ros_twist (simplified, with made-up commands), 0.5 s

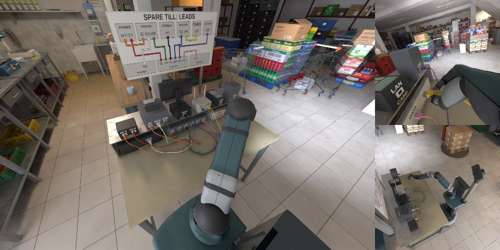R 509 -616 198, 77 -19 -60, -22 -98 3, 0, tips 14 34 124, 17 58 125, 6 39 69. Base. Head -34 42. Camera 10 126 766, 62 -41 -67, -55 -83 0

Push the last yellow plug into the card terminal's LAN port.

twist: {linear: {x: 0.087, y: -0.021, z: -0.015}, angular: {x: 0.02, y: -0.01, z: 0.06}}
gripper: {position: 0.000}
thumb: {thumb_x: 0.000, thumb_y: 0.000, thumb_z: 0.000}
index: {index_x: 0.000, index_y: 0.000, index_z: 0.000}
middle: {middle_x: 0.000, middle_y: 0.000, middle_z: 0.000}
cmd_vel: {linear: {x: 0.000, y: 0.000}, angular: {z: 0.000}}
head: {pan: 0.00, tilt: 0.00}
